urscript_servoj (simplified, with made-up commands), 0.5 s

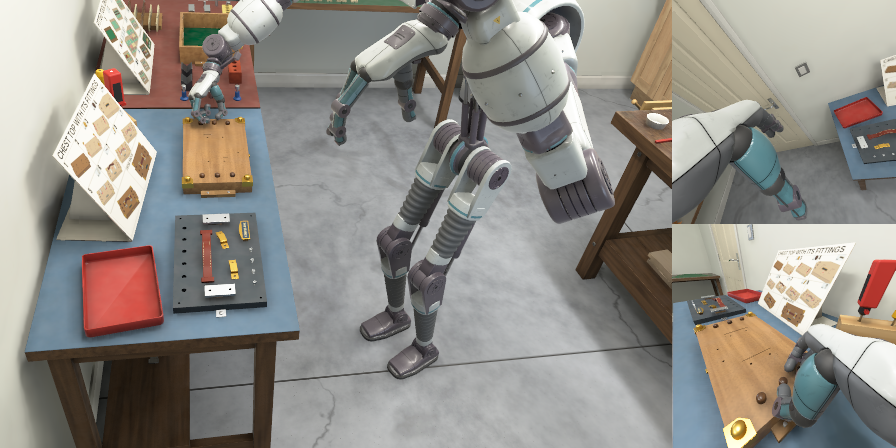R joints 50 79 -75 79 156 -38 -57, 551 -549 846, -8 52 -85, 96 27 7, 13, tips 24 35 133, 26 81 135, 9 54 93. L joints 79 55 -22 103 64 -109 25, 646 427 1414, 0 0 -100, -100 0 0, 119, tips 21 14 152, 30 -130 154, 6 -130 154. Torso joints 555. Base. Camera 1180 1110 1906, -45 -63 -64, -86 51 10
right: servoj([0.8754, 1.3717, -1.3160, 1.3724, 2.7264, -0.6668, -1.0007])
right: rq_move(228)
right: set_thumb([0.024, 0.035, 0.133])
right: set_index([0.026, 0.081, 0.135])
right: set_middle([0.009, 0.054, 0.093])
left: servoj([1.3702, 0.9662, -0.3834, 1.8048, 1.1115, -1.9033, 0.4324])
left: rq_move(0)
left: set_thumb([0.021, 0.014, 0.152])
left: set_index([0.030, -0.130, 0.154])
left: set_middle([0.006, -0.130, 0.154])
set_torso([0.555])
set_base([0.000, 0.000, 0.0000])

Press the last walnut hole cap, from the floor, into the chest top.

right: servoj([0.8950, 1.4039, -1.3066, 1.4118, 2.6929, -0.6711, -0.9500])
set_base([0.000, 0.000, -0.0001])
